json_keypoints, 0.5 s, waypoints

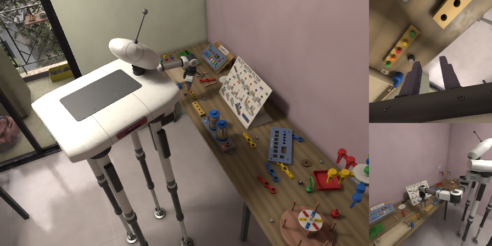R 657 298 130, -10 14 -99, -79 -61 0, 32. Base. Camera -294 -949 1334, 41 58 -70, 76 -64 -10
{"arm": {"points": [669.0, 281.1, 248.3, 677.4, 313.7, 130.2, 636.2, 281.7, 130.0]}, "base": [0.0, 0.0, 0.000]}

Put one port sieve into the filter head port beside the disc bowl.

{"arm": {"points": [699.3, 366.1, 186.0, 684.7, 399.8, 68.9, 668.4, 350.4, 68.2]}}
